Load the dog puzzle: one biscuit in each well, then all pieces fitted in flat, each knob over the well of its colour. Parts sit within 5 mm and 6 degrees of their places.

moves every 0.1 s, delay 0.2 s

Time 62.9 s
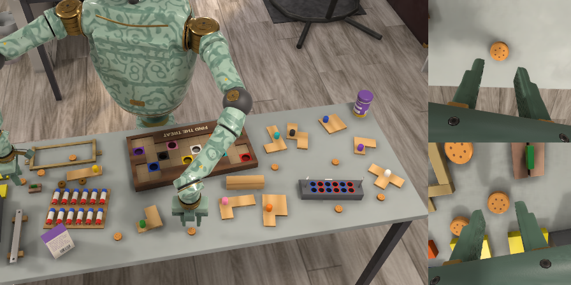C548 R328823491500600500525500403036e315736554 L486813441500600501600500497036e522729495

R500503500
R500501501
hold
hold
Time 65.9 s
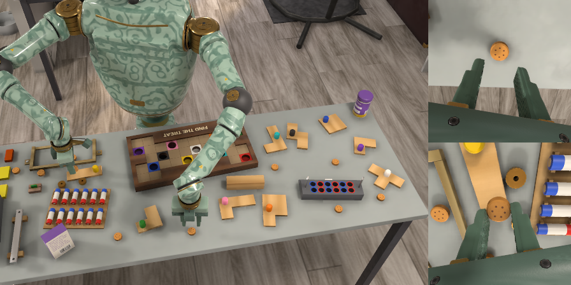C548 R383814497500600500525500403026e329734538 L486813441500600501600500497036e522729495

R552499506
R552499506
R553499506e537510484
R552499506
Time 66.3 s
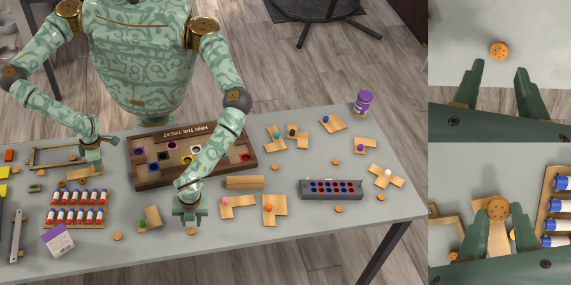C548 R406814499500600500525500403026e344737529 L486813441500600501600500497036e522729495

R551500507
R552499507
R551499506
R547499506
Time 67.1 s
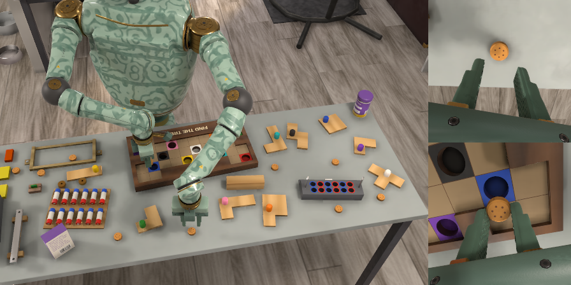C548 R447814503500600500525500403026e379741521 L486813441499600501600501497036e522729495

hold
hold
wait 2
R498500501
hold
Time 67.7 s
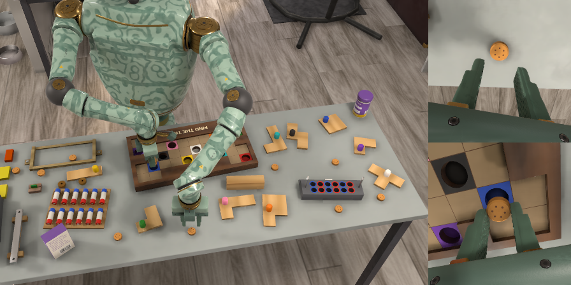C548 R448814503500600500525500403026e380741521 L486813441500600501600500497036e522729495

hold
hold
R500504501 L500507501
R499509501 L499516502
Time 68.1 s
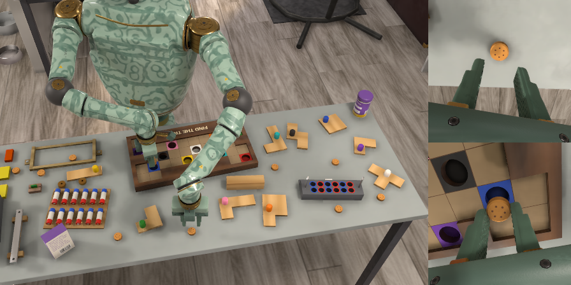C548 R447814503500600500525500403026e379741521 L486813441500600501600500497036e522729495

R499511501 L499521502500499500500
R499512502 L499522502
R500510502 L500520502
R500508501 L500515501
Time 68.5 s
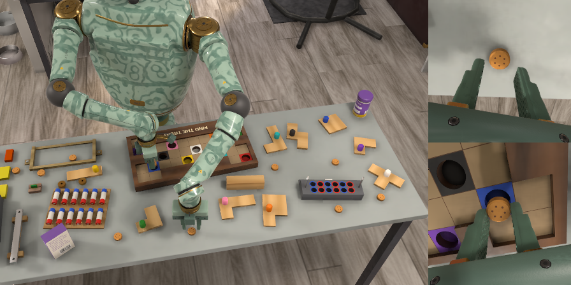C548 R447818504500600500525500403026e380744522 L485822441500600501600500498036e520734495

R500506500 L500509501
R500503500 L500504501
R500501501
R500500501
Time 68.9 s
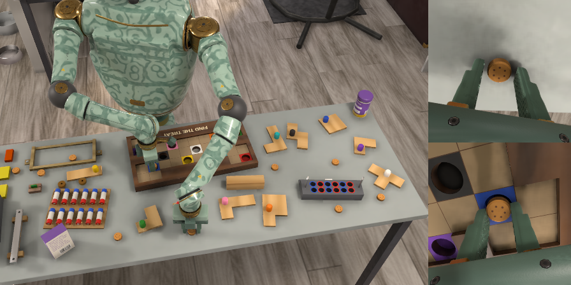C548 R447821504500600500525500403026e380746523 L486827441499600501600501498036e519737495

hold
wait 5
R500499500500500500510 L499499501500500499497
R500499500500500500505 L499499501500500499496
hold
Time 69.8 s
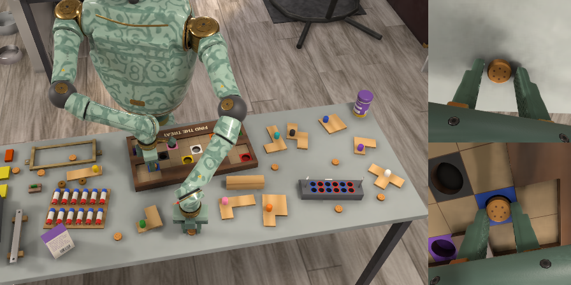C548 R447821504500600500525500403026e380746523 L486827442500600501600500498035e519737495

R500500501 L501500500500500500497
Le500497500
L500499501500500501497
hold
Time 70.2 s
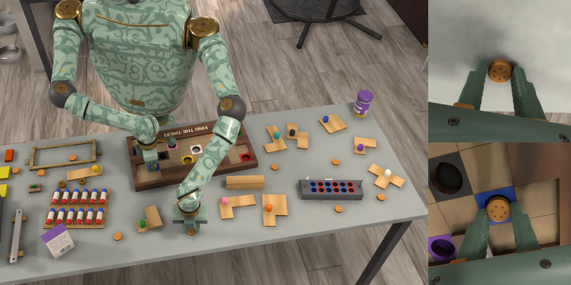C548 R447821504500600500525500403036e380746523 L486827442500600501600500498029e518737495

L500499500500500500500
R500496500 L500496500
R499490500 L500491501
R492481501e489492498 L500482506
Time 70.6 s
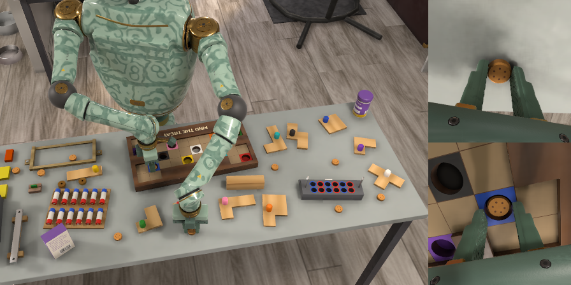C548 R447821504500600500525500403031e380746523 L485826442500600501600500498027e519736495

R482473501 L499472516
R469475501500500500505 L497472528
R455486501 L496483541
R448496501 L496494548
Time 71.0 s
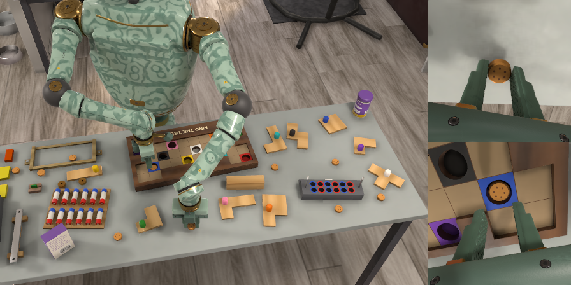C548 R442812504501600499525499403031e371740522 L485817446500600500600500498027e527728497

R445499500 L496498552e523489511
R444500501 L496500554e519491510
R444500501 L496501554
R445500500 L496500553
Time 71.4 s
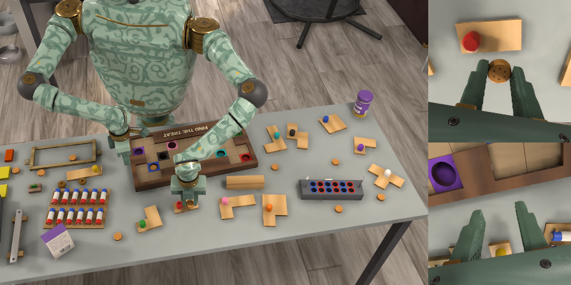C548 R419810504501600499525499403036e349737527 L484814467500600500600500498027e537723502

R445500501 L496500553
R445500501 L496501554
R445499501 L495501554e509509507
R444499500 L496500550e506512506
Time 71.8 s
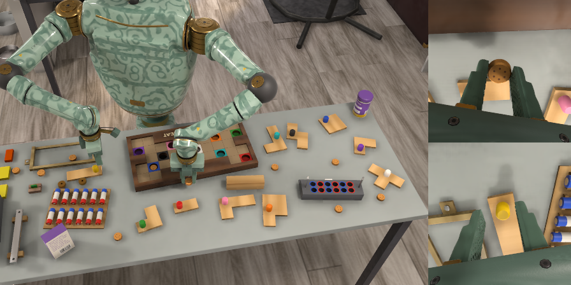C548 R394810505501600500525499403036e330733537 L482814490500600500600500498027e543723505

R445500501 L496500545
R445500500 L497501535
R446500500 L498500520
R445501500 L500500509
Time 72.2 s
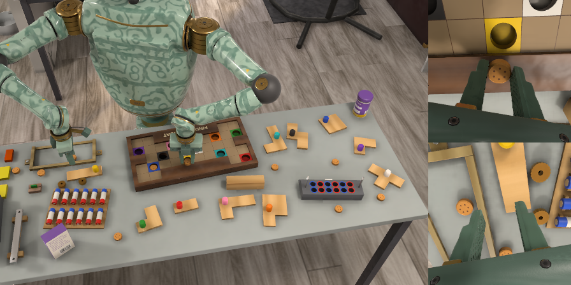C548 R370810505501600500525500403036e317730551 L480814511500600500600500498027e545727507

R445501501
R445502500 L500500501
R446504500
R447505501
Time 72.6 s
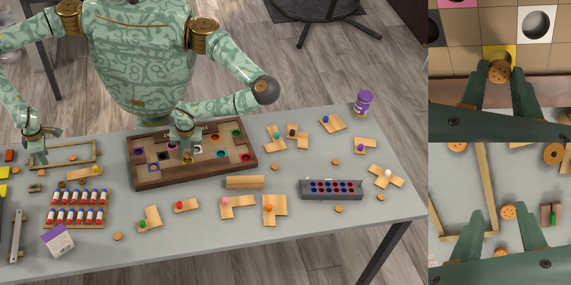C548 R346810505501600500525500403036e309728563 L480814515500600500600500498027e545727507

R451504501
R462503500
R478502500
R491500500
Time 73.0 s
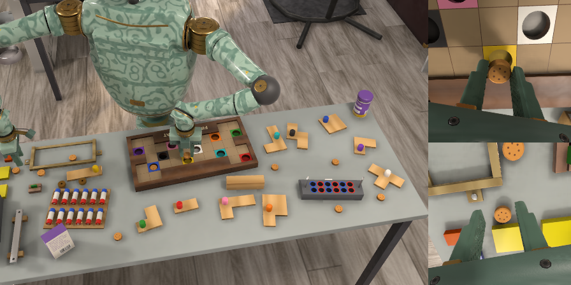C548 R323812506500600500525500403036e306728570 L480814515500600500600500498027e544727507

R498499500
hold
R500500500
hold
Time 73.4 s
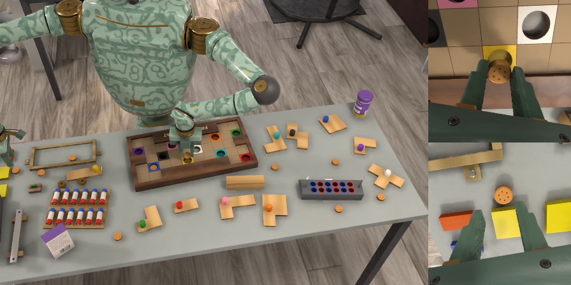C548 R319813506500600500525500403036e306728570 L480814515500600500600500498027e544727507

R501504500499501500500 L500502500
R501511499 L501506500
R501518498499500500500 L501509501
R502522496 L501510501
R502522498 L500510500
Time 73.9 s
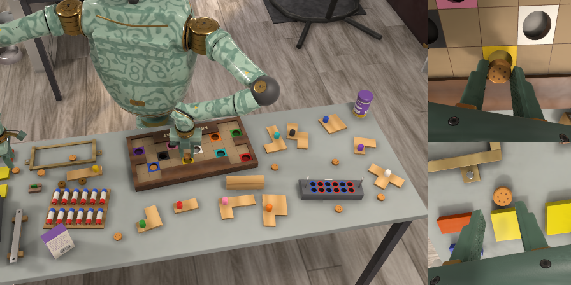C548 R319816505500600499524499403036e307730569 L480816515500600500600500498027e544729507

R501518499 L500508500
R500512500 L500506500
R500506500 L500504501
L500502501
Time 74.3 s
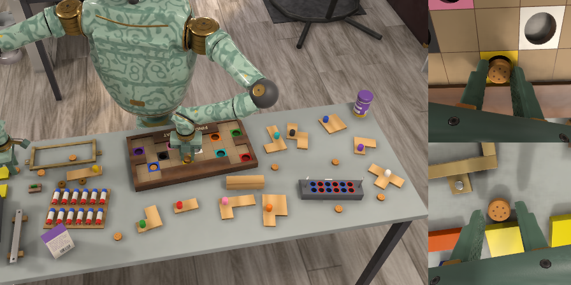C548 R320825504500600499524499403036e309734567 L480820514500600500600500498027e543731506

hold
hold
R500500501500500500497 L500499500500500500504
R500500501500500500496
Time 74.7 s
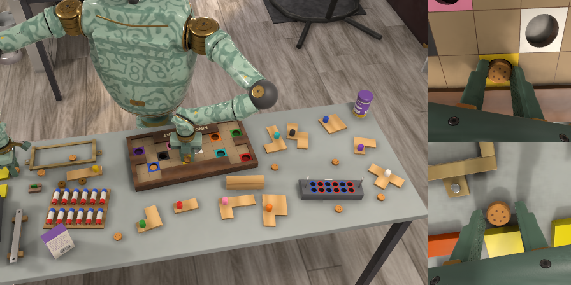C548 R320826504500600498524499403036e309734566 L480821515500600500600500498027e543731506

hold
R500499500500500500497
hold
R500499500500500500497
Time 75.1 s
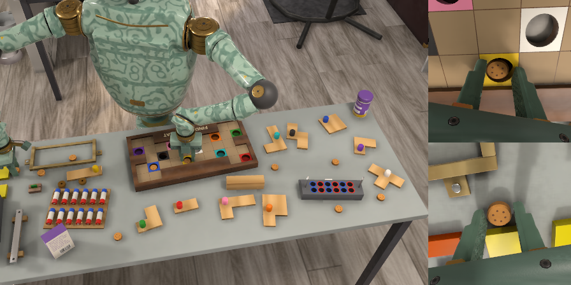C548 R320826504500600499524499403029e309734566 L480821515500600500600500498031e543731506

hold
hold
hold
R501493501 L500494500
R503485501 L499487499
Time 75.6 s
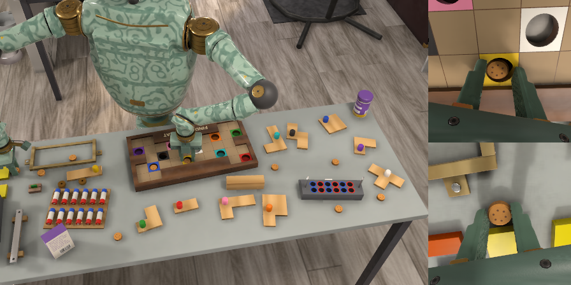C548 R320826504500600499524499403027e309734566 L480821515500600500600500498031e543731506

R512473502 L494479492499502500500
R524466504 L488474484498503500505
R537473506 L481480472497505500500
R548487508 L475491463495507501500
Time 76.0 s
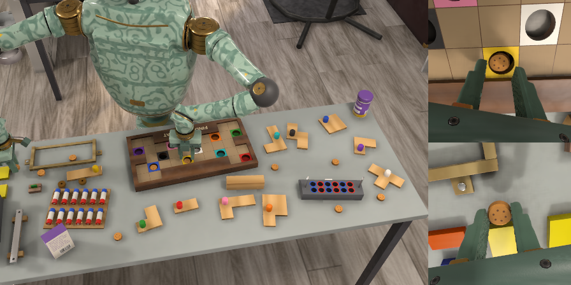C548 R324817505500600498524498403027e307730569 L478814512500600499600500496032e542726505

R553495509 L470497459495508501500
R554499509 L469499457495508501500
R554500510 L469499457494509501500
R554500510 L470500457494509501500
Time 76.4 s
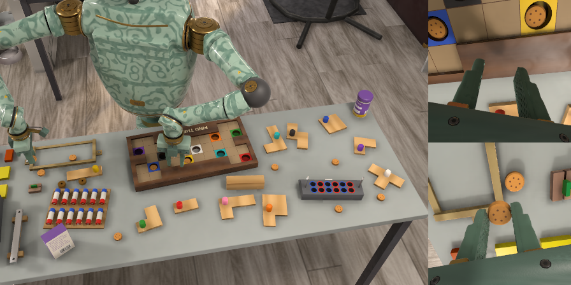C548 R345812508500600498524498403027e309729564 L467810496499600493599500486036e531725498

R554500509 L470500457494508502500e471500489
R554500509 L470500457494508502500e472502491
R553499509 L469499457494508502500
R554499510 L469500457494509502500
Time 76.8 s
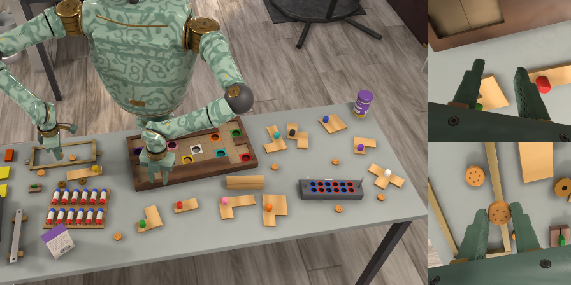C548 R369812512500600499524499403027e316732552 L453811477496599485596500473036e519725494

R554500510 L470501458494509502500
R554500509 L470502457494508503500
R554500509 L470504457494508503500
R554500509 L470505458494508502500
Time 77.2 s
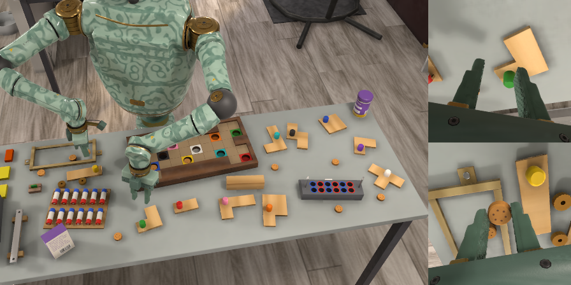C548 R393812516500600499524499403027e330737539 L440811458490597479592501461036e505730492

R553499509 L472504463494508502500
R553499509 L476503468495507503500
R550500509 L485502478496504502500
R544500508 L493501489497502501500
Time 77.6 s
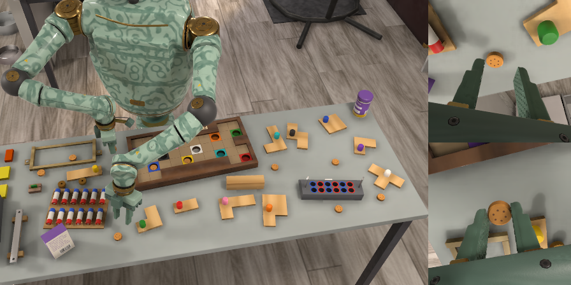C548 R416812519500600499524499403027e349741528 L426813441484595474587501450036e490737493

R529499506 L498501496
R515499503
R506500501 L499500500
hold
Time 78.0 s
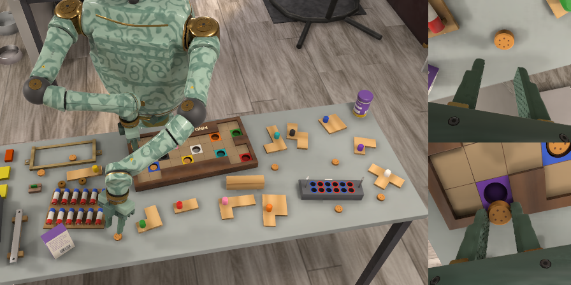C548 R433812522500600499524499403027e362743524 L424814436482594472585501448036e487738493

hold
hold
R499504501 L501507500
R499508503 L501514500
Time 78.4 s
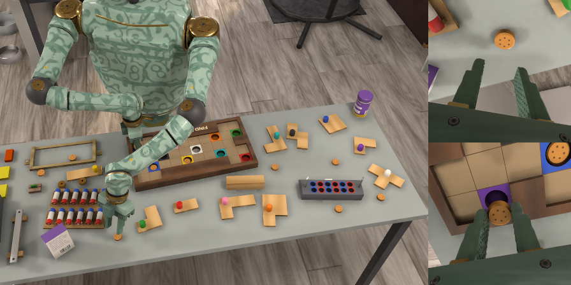C548 R433812522500600499524499403027e362743524 L423814436482594471585501448036e487738493

R499511503 L501520501
R499511502 L501522501
R500510502 L501518500
R500508501 L500513500500500500500
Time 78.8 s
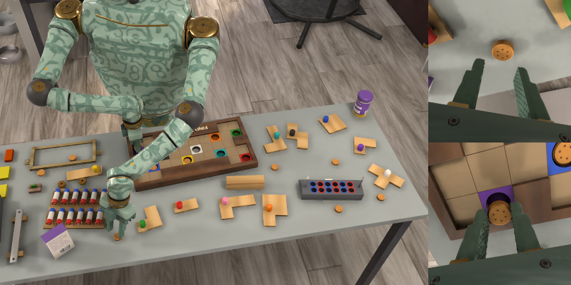C548 R433817523501600499524499403027e362746525 L424822436482594472585501448036e485743495

R500505500 L500508501
R500503500 L500504501
hold
hold
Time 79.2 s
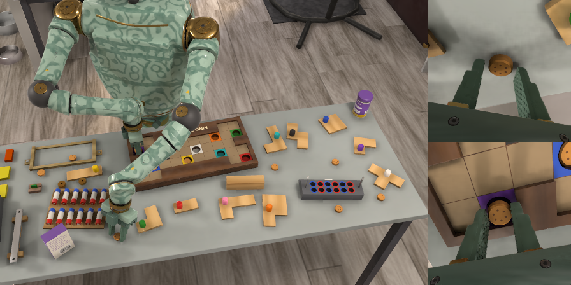C548 R433820523501600499524499403027e363747525 L424826436482594472585501448036e483746496

hold
R500500501500500500504 L500499500500500500497
L500499500500500500496
hold
R500499500 L500500500500500500497
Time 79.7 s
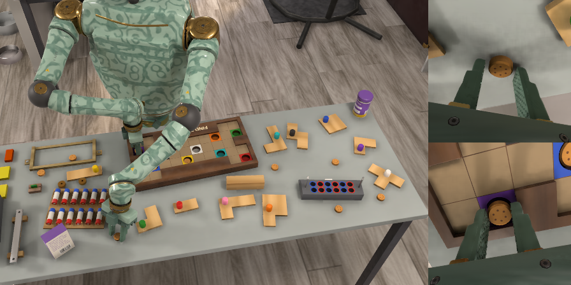C548 R433820523501600499524499403031e363747525 L424826436482594472585501448032e483746496

hold
L500500501500500500497
L500499501
hold
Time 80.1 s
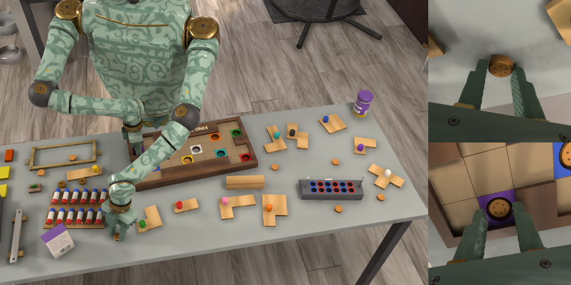C548 R433820523501600499524499403031e363747525 L424827436482594472585501448026e482746496

R500497501 L501496500
R500492501 L501490501e505491495
R495488499500503500500 L503481506500504500500e517484492
R487484497500507500500 L509471513500511500500e533478490
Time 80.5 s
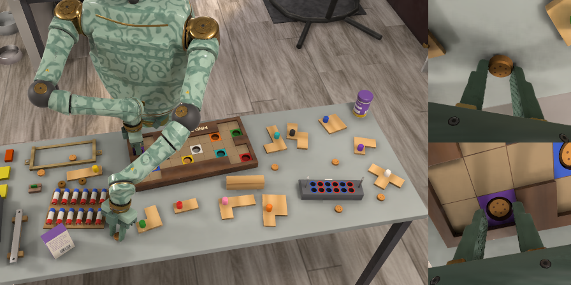C548 R433819523501600499524499403031e363747525 L424825436482594472585501448026e484745495

R476486494500512500505 L515471524501519500500
R464493491501518500500 L522482536501528500500
R455499489501522500500 L527493543501534500500
R452500489500524501500 L528498545501537500500
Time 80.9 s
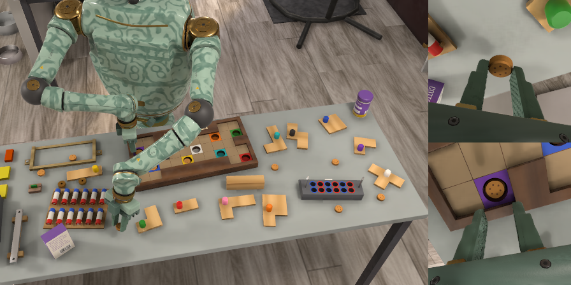C548 R425813521501600499510499401036e352744527 L429814443476594476572501431026e502737492

R451500488500525501500e459502524 L529500547501537500500
R452500488500524500500 L530500547501537500500
R451500488500524500500 L530500547501537500500
R451500488500525501500 L531500547500537500500
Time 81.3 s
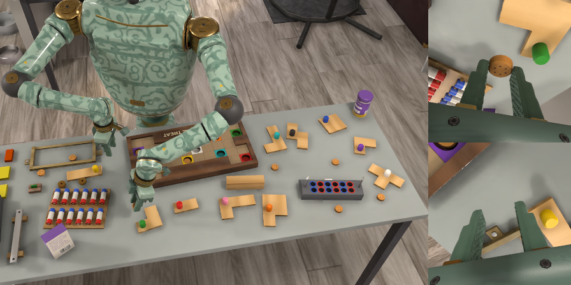C548 R404813516501600499473499404036e334744538 L441813463467594492526501404026e523737497

R451500488500525501500 L531500548500537500500e531497515
R452499488500524500500 L532500547501538500500
R452500488500524500500 L532500546501538500500
R451500488500524501500 L532500546501537500500
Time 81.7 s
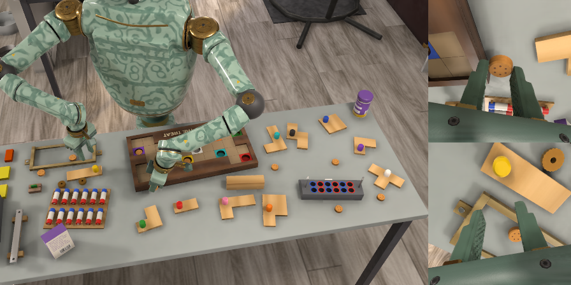C548 R382813510500600499439500420036e321742550 L455813483467594510471500404026e537736503

R451499488499524501500 L533500547501537499500
R452500488499525501500 L534500547501537499500
R455500489500523500500 L533500546501537500500
R459499489500520500500 L534500545501537500500
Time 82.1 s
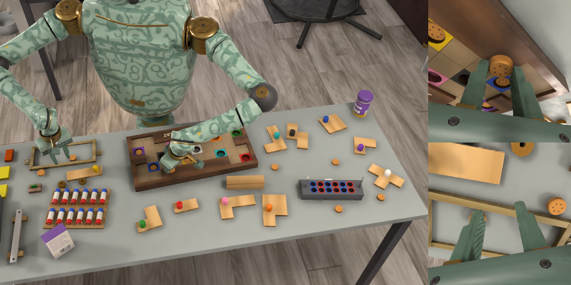C548 R360813505500600499414499448036e314741560 L469812503477594526425500434026e547736510

R469499492500515500500 L533500542501536499500
R483500496500509501500 L530500539500533499500
R493500498500504501500 L523500530501525500500
R498499499 L514500518501515500500
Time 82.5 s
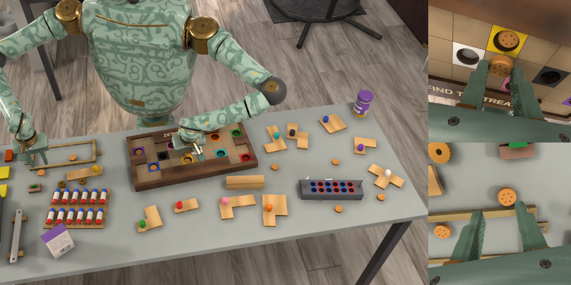C548 R344813501500600499404500473036e311740564 L483812522494594534402500482026e554735516

L507500508501507500500
hold
hold
hold
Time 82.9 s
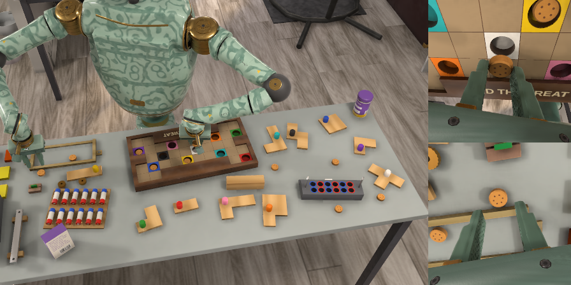C548 R343813501499600499403499475036e311740563 L489812529500593536400499502026e555735518

hold
hold
R501500501
hold
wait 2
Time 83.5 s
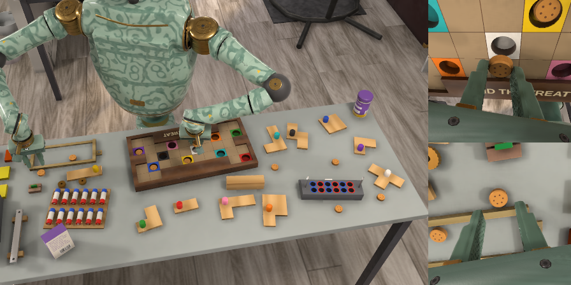C548 R343813501499600499403499475036e311740563 L489812528500593536400500502026e555735518

R501507499 L500504501
R502515499499500500500 L500509501
R502521499 L499512500e496503496
R501523499 L499512500
R501520499 L500511500499500500500
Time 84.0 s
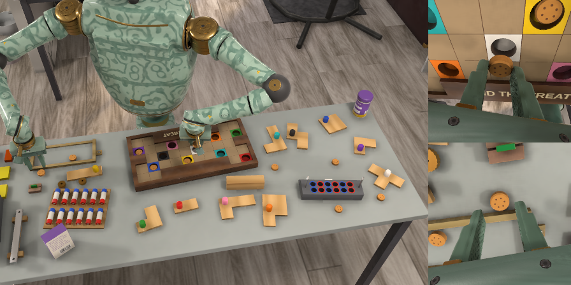C548 R344817500499600499403499475036e313743563 L489815529500593536400500502026e554736517

R500514500500501500500 L500509500
R500508500 L500505500
R500504500 L500503500
hold
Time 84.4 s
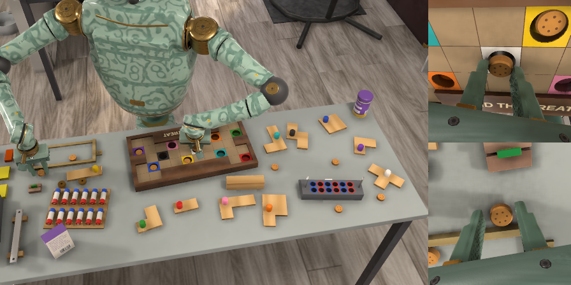C548 R344825500499600499403499476036e314747562 L488819529500594535400500502026e553738517

hold
hold
R500500501500500500497 L500499501500500500505
hold
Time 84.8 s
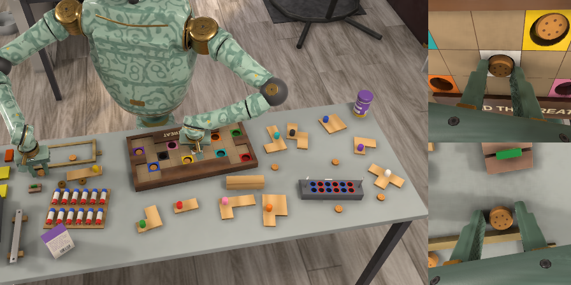C548 R344826500499600499403499476036e314747562 L488820528500594535400500502026e553738517

L500500500
R500499500500500500497
hold
R500499500500500500497
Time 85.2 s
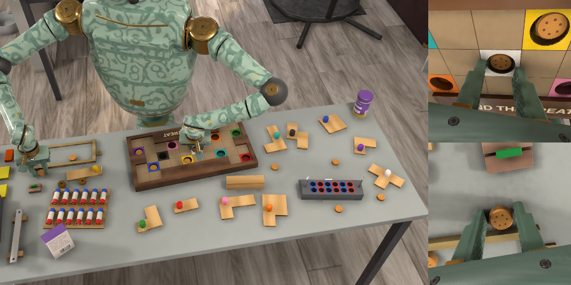C548 R344826500499600499403499476030e314747562 L488820528500594535400500502031e553738517

hold
R500500500500500500497
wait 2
R500497501500500500496 L501496500
R500491501500500500509 L501491500
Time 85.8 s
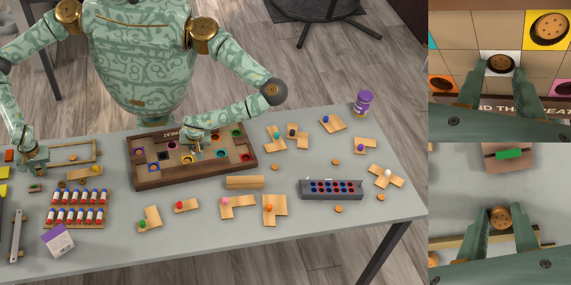C548 R344826500499600499403499476026e314747562 L488820528500594535400500502031e553738517

R502481501 L506486500499499499500
R505471501 L515481499499496499500
R514472502 L527484497498492500505
R528483504 L540492497497488500500
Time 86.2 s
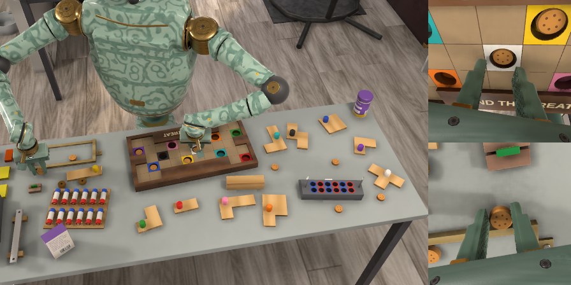C548 R345820500499600499403499476026e313743562 L490815528501594534400500501031e557735520

R540493506 L549498496496486500500
R547497507 L551500495496486499500
R551499508 L552500494496485499500
R552500508 L552500494496485499500
